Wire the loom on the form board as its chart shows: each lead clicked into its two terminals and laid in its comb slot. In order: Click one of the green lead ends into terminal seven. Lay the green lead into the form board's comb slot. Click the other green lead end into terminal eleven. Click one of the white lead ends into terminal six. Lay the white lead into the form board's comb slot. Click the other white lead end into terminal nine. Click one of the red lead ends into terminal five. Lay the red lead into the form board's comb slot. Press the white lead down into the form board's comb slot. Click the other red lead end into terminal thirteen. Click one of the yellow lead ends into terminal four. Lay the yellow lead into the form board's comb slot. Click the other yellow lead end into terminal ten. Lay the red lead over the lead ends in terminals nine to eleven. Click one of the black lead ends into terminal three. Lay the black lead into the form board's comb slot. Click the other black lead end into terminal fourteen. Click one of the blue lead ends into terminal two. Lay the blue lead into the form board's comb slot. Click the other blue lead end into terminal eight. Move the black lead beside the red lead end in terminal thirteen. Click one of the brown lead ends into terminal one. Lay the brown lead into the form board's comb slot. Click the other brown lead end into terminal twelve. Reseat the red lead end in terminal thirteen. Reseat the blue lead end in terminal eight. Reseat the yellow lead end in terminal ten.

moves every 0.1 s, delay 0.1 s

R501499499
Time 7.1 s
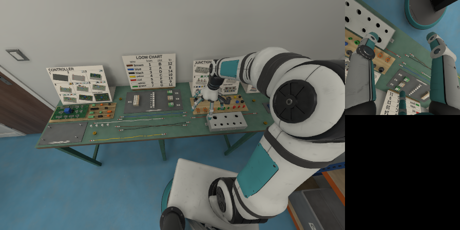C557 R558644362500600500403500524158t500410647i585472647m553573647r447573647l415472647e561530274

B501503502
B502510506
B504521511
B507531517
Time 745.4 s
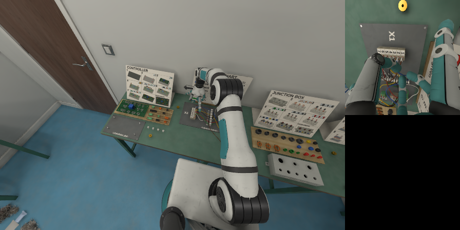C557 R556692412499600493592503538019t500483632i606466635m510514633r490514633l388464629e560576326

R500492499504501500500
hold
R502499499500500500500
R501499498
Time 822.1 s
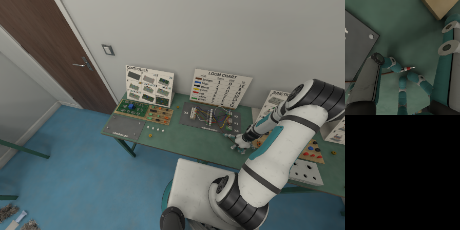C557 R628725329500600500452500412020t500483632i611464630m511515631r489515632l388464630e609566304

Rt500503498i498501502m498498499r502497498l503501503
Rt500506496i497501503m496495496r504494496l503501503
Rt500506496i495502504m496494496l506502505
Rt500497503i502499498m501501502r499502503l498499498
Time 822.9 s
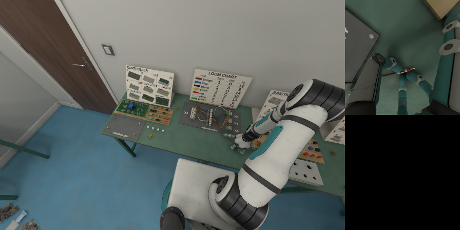C557 R628725329500600500452500412017t500484632i613463629m510514632r491513632l387463629e608566305

hold
R501500498
R501501498i501500499
hold
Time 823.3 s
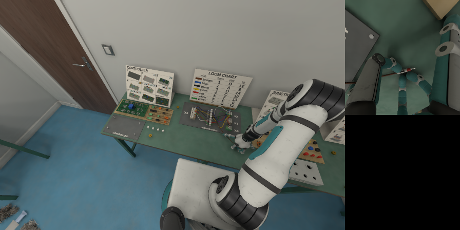C557 R629725329500600500452500412017t500483632i611464631m510514632r490513632l387463629e609566304

hold
Rt500503500m498498500r502498500
Rt500504500m498496500r503497500
Rt500504500
Rt500504500m498496500r503496500
Rt500504501m497496501
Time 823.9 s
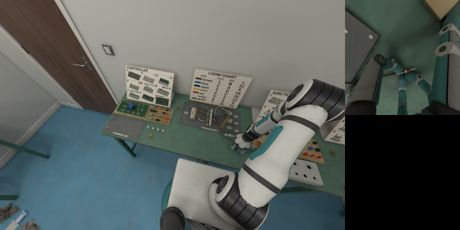C557 R629725329500600500452500412010t500487632i611464631m508511632r492511632l387463629e609566304

Rt500499500m500501500r503496500
Rt500498500r503496500
Rm501501500r504496501
Rr504496502
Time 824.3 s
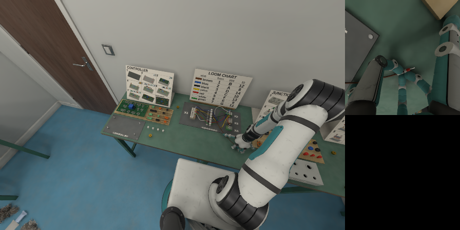C557 R628725329500600500452500412007t500488632i611464631m508511632r495507632l387463629e609566305

R501500500t500502499i501500499m499499499r501500499l501501501
R501498500t500504498i498501501m497497498r501499497l504502504
R501496500i496501504l506502505
R500494500i495501504l506502505
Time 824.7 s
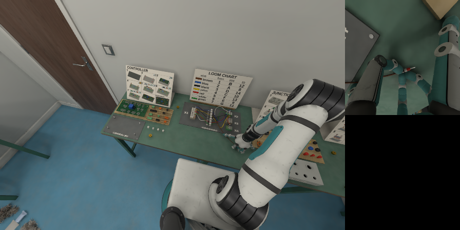C557 R628725329500600500452500412005t500489632i607465634m508510632r495506632l390465632e608565304

R499493500i496501503r502498498l506502505
R499494500l506502505
R499493501500499500500i496502503l506502504
R498490502500497500500i496502503l506502504
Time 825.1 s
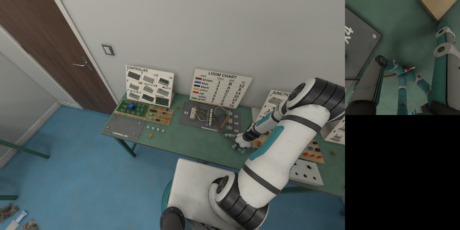C557 R628722329500600500452500412005t500489632i603466637m508510632r495506632l398467638e607563303

R497488503500496500500i496501503l507502504
R497488504500494500500i497501502l506502504
R497488505500493500500l505502503
R497487505500493500500
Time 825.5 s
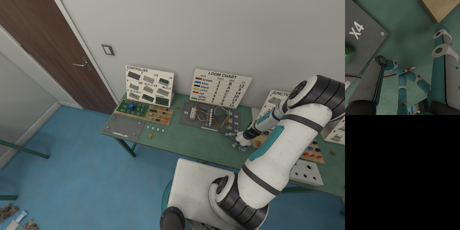C557 R627718331500600500458500409005t500489632i599468640m508510632r495506632l404469642e604559302

R497490503500495500500i499500500
Ri499500501
Ri498501501
hold
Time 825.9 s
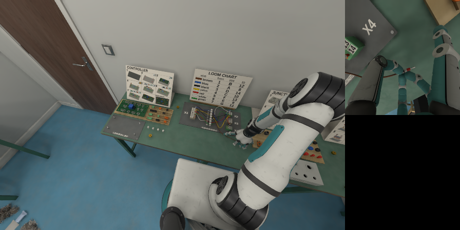C557 R626715332500600500464500407005t500489632i598468641m508510632r495506632l406470643e603558301

Ri501500499
R499496501500495500500i499500500
R498491506500486499500i498500501
R497488509500479499500
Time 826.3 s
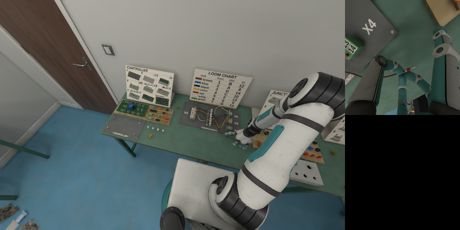C557 R626714333500600500469500405005t500489632i596469642m508510632r495506632l406470643e602557301

R496488510500476499500i497501501
R496488509500474499500i498501501
R497489509500474499500
R497490509501474499500
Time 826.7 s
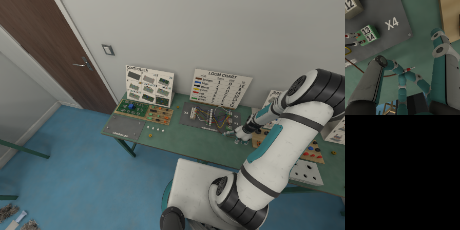C557 R625708338503600500510500401005t500489632i593470643m508510632r495506632l406470643e598554301

R497491508502474499500
R497493506502474500500
R498494505502474500500
R499495505503474500500
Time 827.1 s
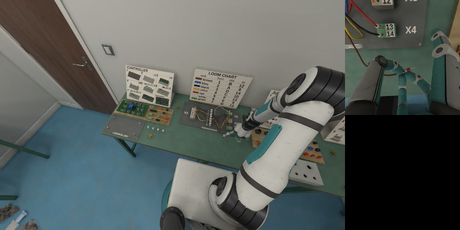C557 R623706341503600503543502410005t500489632i593470643m508510632r495506632l406470643e596552300

R498495505503474501500
R498495505503474501500
R499495505503474501500
R499496505502474502500
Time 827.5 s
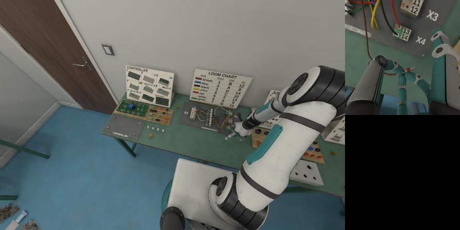C557 R623704344499600508577506437005t500489632i593470643m508510632r495506632l406470643e597551299

R498496506502475502500
R498496506502475502500
R498496505502474502500
R498497505501474504500
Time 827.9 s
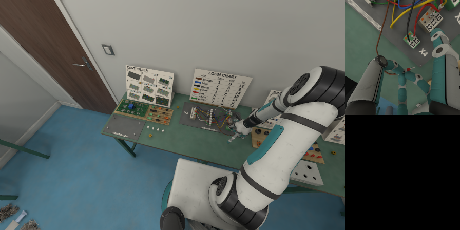C557 R622702347494599509593509466005t500489632i593470643m508510632r495506632l406470643e597552299

R497500507499475506500
R497501506498481505500
R498501503498491503500
hold
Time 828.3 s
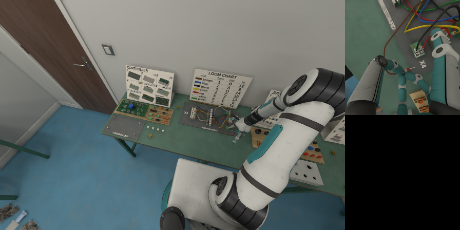C557 R620703349485599504599515496005t500489632i593470643m508510632r495506632l406470643e599555301

R500499499500500500500
hold
hold
R501504499500499500500
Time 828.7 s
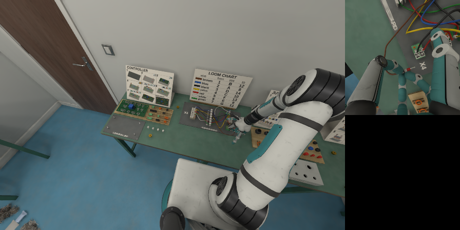C557 R620703349484599504599516497005t500489632i593470643m508510632r495506632l406470643e599555301

R501510500499498499500
R501512500498498499500
R501510500498497500500
R500510499498497500500
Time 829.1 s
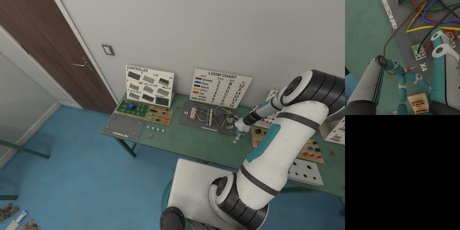C557 R621707350485599501599515499005t500489632i593470643m508510632r495506632l406470643e600559304

R500512499497499500500
R500514499496500500500
R500514499496500500500
R500513499497500500500
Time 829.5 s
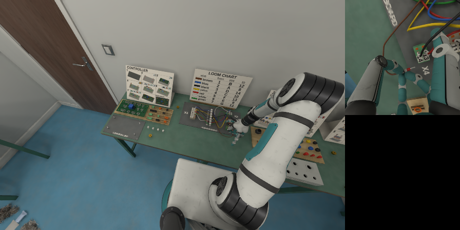C557 R621712349485599496599515500005t500489632i593470643m508510632r495506632l406470643e602564308

R501512500497500500500
R500511499497500500500
R500509499497501500500
R500505499
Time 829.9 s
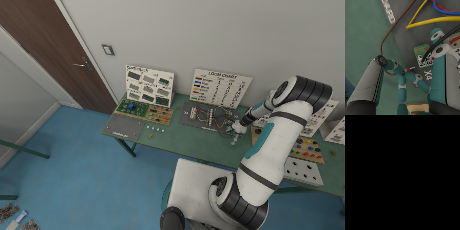C557 R621718349484598492599516499005t500489632i593470643m508510632r495506632l406470643e603569311

hold
R500500499
hold
Rt500503498m497497498r502497498
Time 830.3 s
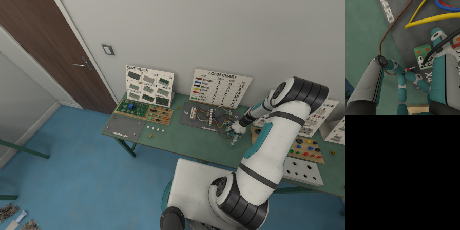C557 R621719349484598491599516499005t500489632i593470643m508510632r495506632l406470643e603569311

R499500502t500506496m496495496r504495496
R499500506t500507495i498501501m495494495r505494495l502500501
R500500506t500507495i497501501r505494494l503501502
R501499504i497501501l504501502
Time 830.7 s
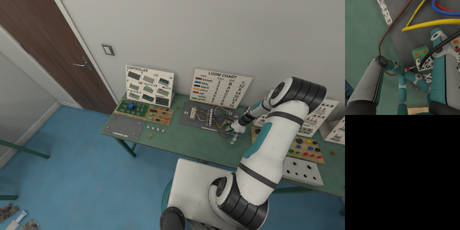C557 R621719351484598491599516498004t500490632i592470644m507509632r495506633l407470643e602570312

R501498503t500507495i498501501
R501497502
R501496503500500501500
R502494504500500502500
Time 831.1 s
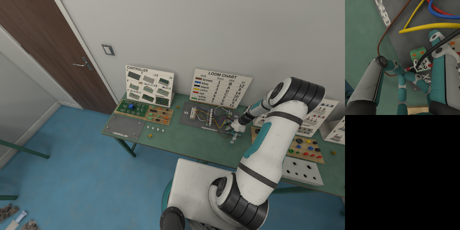C557 R621718352484598490599516499004t500490632i590471645m507509633r495506632l410471645e602570312

R503493504500501503500
R503493504501501503500
R503494504502500503500
R503494505503500503500
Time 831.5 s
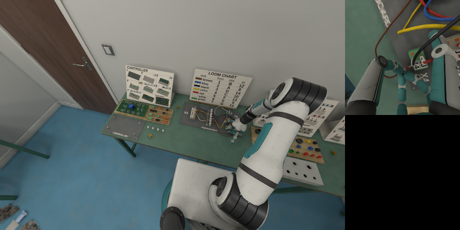C557 R621716354479597491598521498004t500490632i589471645m506509632r494506633l410471645e604570312

R503495504503501503500
R503495503503501502500
R502495503503500501500
R502496503503500500500
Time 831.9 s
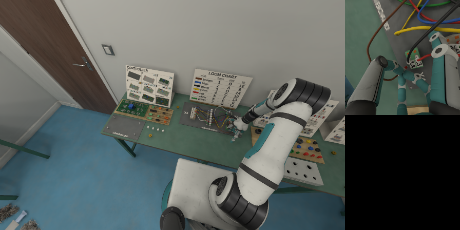C557 R622714356476597495597524499002t500490632i589471645m506506630r494506633l410471645e605570310

R502497503503501500500
R502497504
R502497504502500500500
R502497504503500500500
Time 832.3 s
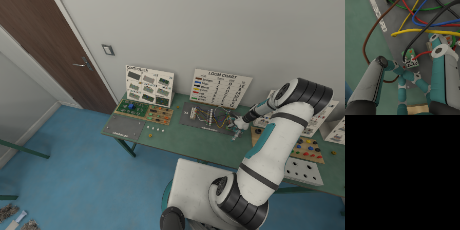C557 R623713357476597498597524499002t500490632i589471645m506505630r494507633l410471645e605569310

R502498504
R501499503
R500499502
hold
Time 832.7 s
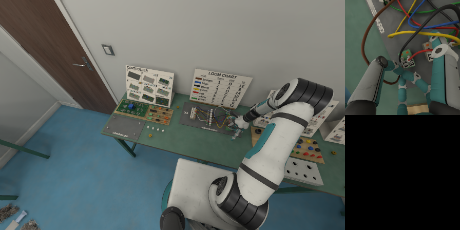C557 R624713359476597500597524499002t500490632i589471645m506504629r494508633l410471645e605569310

hold
hold
R499498496
R498497493
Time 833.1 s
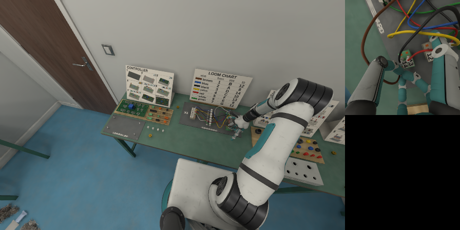C557 R623713359476597500597524499002t500490632i590471645m506504629r494508633l410471645e605569309

R498495492t500505497i499500500m498501500r505493495l501500501
R498493491t500502498m499502501r504495496
R499490491i501500500l500499500
R498489490t500503498l499500499
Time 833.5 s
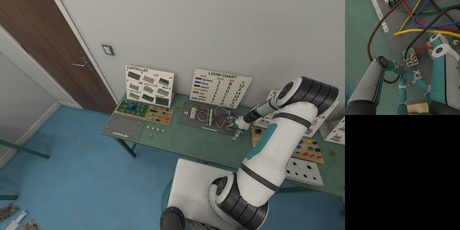C557 R623710355476597500597524499002t500490632i590471645m506505630r494508634l411471645e604565307

R498487491
R498486492500500499500
R499484495501501498500
R499482496503502497500i499500500l501500500
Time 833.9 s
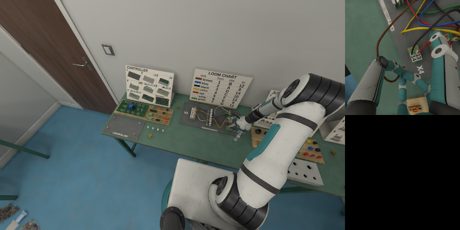C557 R622705352478597501597522499002t500491632i591471645m506505630r494508634l410471644e602560304

R499481497504503496500t500503497m498501500r504494495
R499482498503503496500i499500500l501500501
R499488499t500504497
R500496499500500499500m498500500
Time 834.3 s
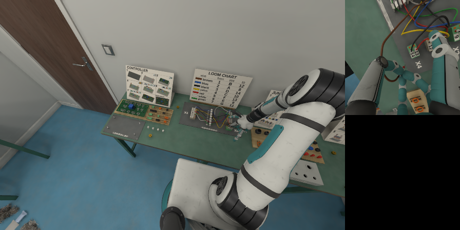C557 R622698352483598506598517496002t500491632i589471645m506505630r494508634l410471645e599553300

R500500499
Rr505493495
hold
R500498499500502500500t500505496m497500499r505493494
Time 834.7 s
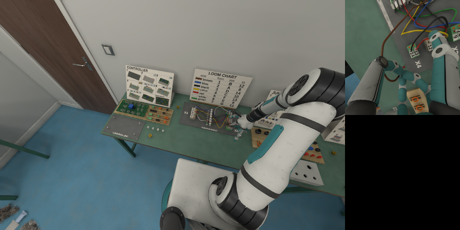C557 R622698352483598505598517496002t500491632i589471645m506505630r494508634l411471645e599553300

R502495500499512500500t500506495m497499498r506492493
R503492501497522499500
R503492501495526500500t500507495m496499498
R502494501494527501500t500508494m496498498r506491492
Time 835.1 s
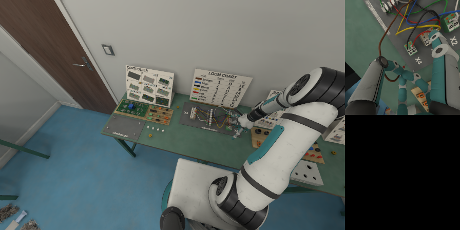C557 R623696353485599505594516470001t500491632i589471645m506504630r495508634l411471645e598552299

R502496502494527501500t500508493m495498497r507490491
R502497501494527502500t500509493
R502498500495527503500m496498497r507489491
R502498500495527503500
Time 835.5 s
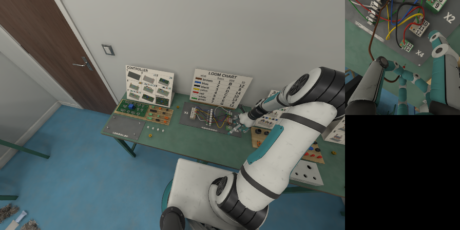C557 R624695353484599503573514434001t500491632i589471645m505503629r495508634l411471645e598553299

R502498501495527504500
R502498501496527504500
R502499501497527504500
R501499503498527504500
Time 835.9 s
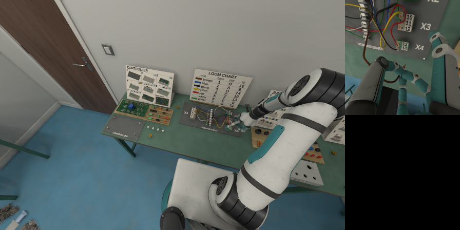C557 R625694354479598504540512409001t500491632i589471645m505503629r495508635l411471645e600554299

R501499504499526504500
R502499504499527504500
R502499503499527504500
R501499503500527504500
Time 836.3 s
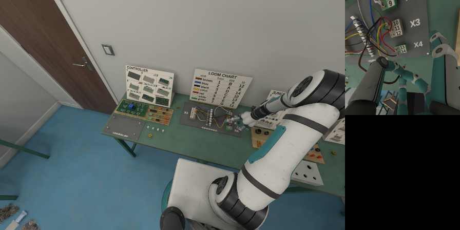C557 R625694356477597511500511401001t500491632i589471645m505503629r495508635l411471645e601554299

R501499504501527504500
R501499505501526504500
R501500508501523503500
R502501513501521502500
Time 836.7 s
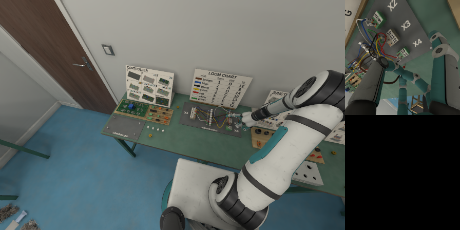C557 R626694360477595521462511408001t500491632i589471645m505503629r495508635l411471645e602554298

R502503519501519501500
R502503524501516501500
R501503526501515501500
R501503523501514501500
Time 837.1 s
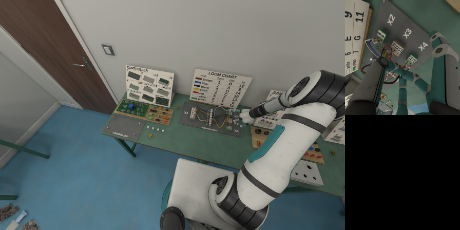C557 R627696371482595527437511423001t500491632i589471645m505503629r495508635l411471645e601557301

R501502514501509500500
hold
hold
hold
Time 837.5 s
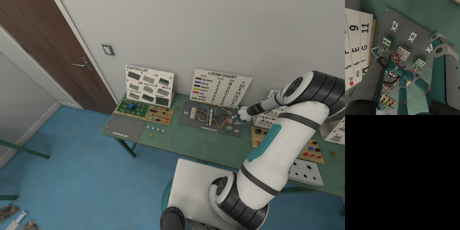C557 R627696374484594529434511426001t500491632i589471645m505503629r495508635l411471645e601558303

hold
R497505503499500501500
R494510507499500502500
R493512508499500502500
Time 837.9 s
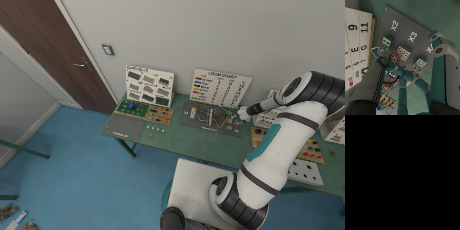C557 R626699376482594528433509426001t500491632i589471645m505503629r495508635l411471645e601560305

R494512507499499502500
R496510504
R497509501
R499508500
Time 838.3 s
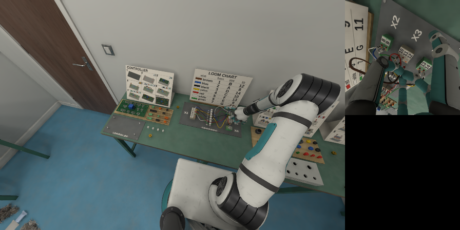C557 R624704377481594527434507425001t500491632i589471645m505503629r495508635l411471645e602564308

R499509499
R499509499
R499508500
R500505499
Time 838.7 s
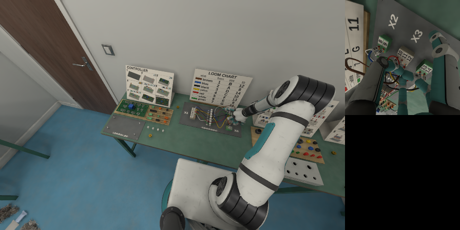C557 R623708378481594527434508425001t500491632i589471645m505503629r495508635l411471645e603567309

hold
R500499499
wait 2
R499500499
R497502499
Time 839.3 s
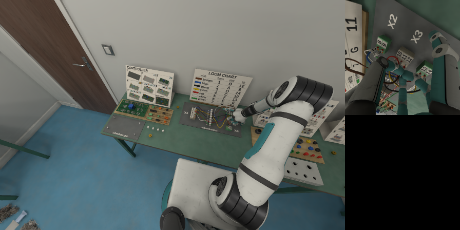C557 R623708378481594527434508425001t500491632i589471645m505503629r495508635l411471645e603567310

R496503499
R497502500
hold
R499499499
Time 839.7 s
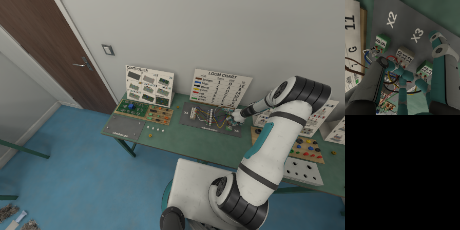C557 R622710378481594527434508425001t500491632i589471645m505503629r495508635l411471645e602568310

hold
hold
R500500499
hold
R498501499
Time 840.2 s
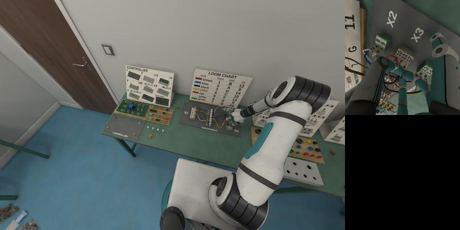C557 R622710378481594527434508425001t500491632i589471645m505503629r495508635l411471645e602568310

R497502499
R498503499
R500503498
R501502497
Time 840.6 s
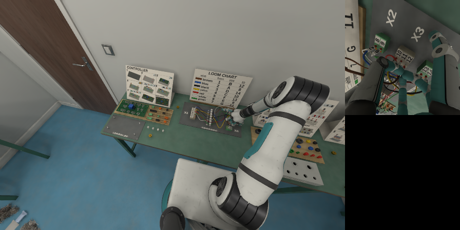C557 R622711378481594527434508425001t500491632i589471645m505503629r495508635l411471645e602568311

R501502497
R502501496
hold
R501500497
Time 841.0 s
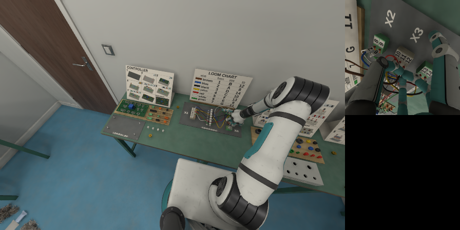C557 R622711377481594527434508425001t500491632i589471645m505503629r495508635l411471645e603568310

hold
hold
Rt500510491m495497496r508487489
R500501498t500513489m493495494r510485487
R500502499t500513488m493494493r510485486
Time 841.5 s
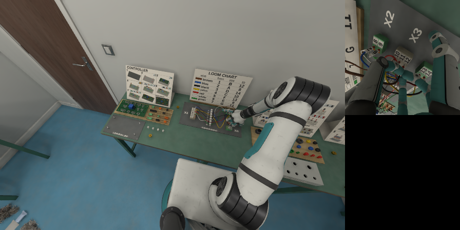C557 R622711377481594527434508425001t500491632i589471645m505503629r495508635l411471645e603568310

R500504499
R500505499
R500506499
R500507499
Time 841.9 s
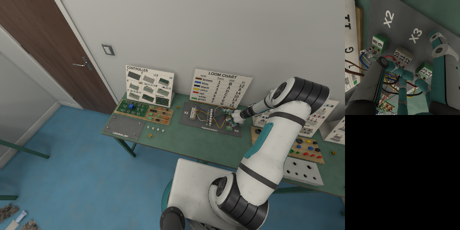C557 R623712377481594527434508425000t500491632i589471645m505503629r495508635l411471645e603569311

hold
R500504499
R499503499
R499503498
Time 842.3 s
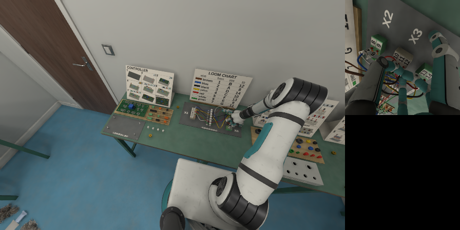C557 R623713377480594527434508425000t500491632i589471645m505503629r495508635l411471645e604570312

R500503498
hold
hold
hold
